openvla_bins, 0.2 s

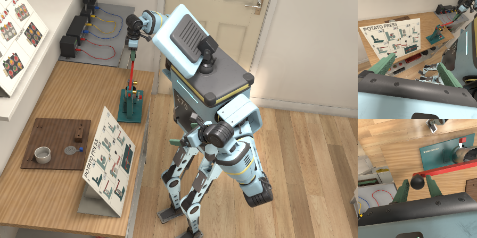R -254 -353 2184, -11 71 70, 0 70 -71, 44. L 18 57 1509, -61 2 79, 68 -50 53, 110. Base. Camera 1533, 10 -71 -70

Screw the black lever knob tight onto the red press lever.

128 128 128 128 127 127 103 128 128 128 128 128 128 255 128 128 128
